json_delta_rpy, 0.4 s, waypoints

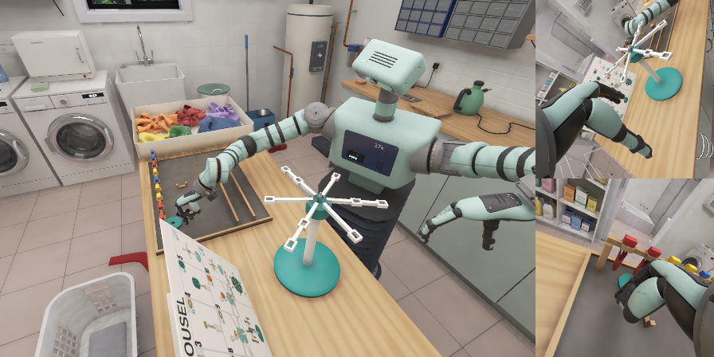R 667 -329 35, 24 16 -96, 65 -76 3, 0, tips 19 37 69, 15 39 104, 5 37 63. L 503 294 308, 1 1 -100, -47 88 0, 81, tips 13 10 103, 18 -89 104, 3 -90 105. Base. Camera 935 231 647, -61 -51 -60, -66 75 2

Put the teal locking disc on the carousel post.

{"right": {"position": {"x": 1.6, "y": -7.8, "z": 17.1}, "rotation": {"roll": -19.6, "pitch": 8.6, "yaw": 24.3}, "thumb": {"thumb_x": -0.6, "thumb_y": 0.7, "thumb_z": -1.5}, "index": {"index_x": -0.2, "index_y": 1.2, "index_z": 0.3}, "middle": {"middle_x": 0.1, "middle_y": -0.4, "middle_z": 0.8}}, "left": {"position": {"x": 0.0, "y": -0.1, "z": 0.0}, "thumb": {"thumb_x": 0.0, "thumb_y": -0.1, "thumb_z": 0.0}}, "base": {"forward": 0.0, "left": -0.1, "turn_left": 0.0}}
